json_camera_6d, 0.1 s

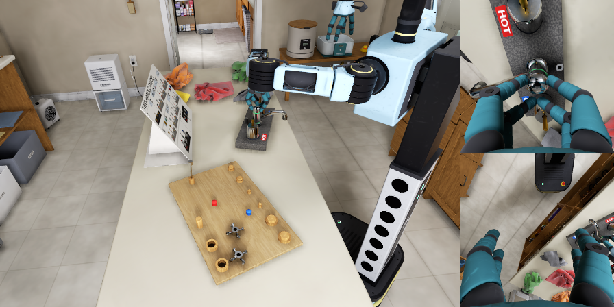R 466 -506 1295, 4 80 60, -70 45 -55, 112, tips 19 -66 131, 19 66 131, -19 66 131, -19 -66 131. L 123 -209 1346, 4 79 61, -92 -21 33, 26, tips 18 21 131, 19 -21 131, -19 -8 127, -19 7 127. Base. Camera 767, -4 -80 -61
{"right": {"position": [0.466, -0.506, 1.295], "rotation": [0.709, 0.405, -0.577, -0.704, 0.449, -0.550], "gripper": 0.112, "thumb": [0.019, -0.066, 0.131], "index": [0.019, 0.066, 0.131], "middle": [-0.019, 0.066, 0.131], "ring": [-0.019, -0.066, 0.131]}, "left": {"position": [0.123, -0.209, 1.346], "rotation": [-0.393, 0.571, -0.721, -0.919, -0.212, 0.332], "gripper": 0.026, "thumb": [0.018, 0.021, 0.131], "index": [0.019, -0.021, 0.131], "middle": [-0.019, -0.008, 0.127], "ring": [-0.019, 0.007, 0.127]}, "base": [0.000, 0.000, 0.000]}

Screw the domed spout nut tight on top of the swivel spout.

{"right": {"position": [0.466, -0.506, 1.295], "rotation": [0.709, 0.405, -0.577, -0.704, 0.449, -0.551], "gripper": 0.112, "thumb": [0.019, -0.066, 0.131], "index": [0.019, 0.066, 0.131], "middle": [-0.019, 0.066, 0.131], "ring": [-0.019, -0.066, 0.131]}, "left": {"position": [0.123, -0.208, 1.346], "rotation": [-0.397, 0.569, -0.721, -0.917, -0.215, 0.336], "gripper": 0.011, "thumb": [0.018, 0.011, 0.128], "index": [0.018, -0.007, 0.127], "middle": [-0.019, -0.009, 0.127], "ring": [-0.019, 0.008, 0.127]}, "base": [0.000, 0.000, 0.000]}
